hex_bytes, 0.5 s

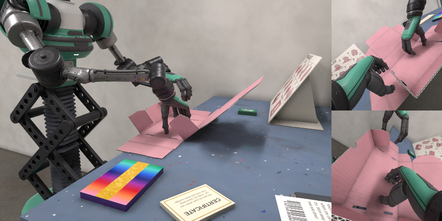R 25 291 878, 1 100 0, 56 -1 83, 51, tips 15 14 124, 21 80 125, 4 80 125, -12 80 122, -27 82 109. L 57 234 1075, 25 93 -28, -65 37 66, 50, tips 16 -14 124, 21 -79 125, 4 -79 125, -12 -80 122, -28 -82 109. Base. Camera 1089, 0 25 97, 100 -1 0

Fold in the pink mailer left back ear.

800800800800800800A0280080080080080080080080080080080080080080080039E6C897A40F8C74137B7800800800800800800800800800800800800800800800800800800
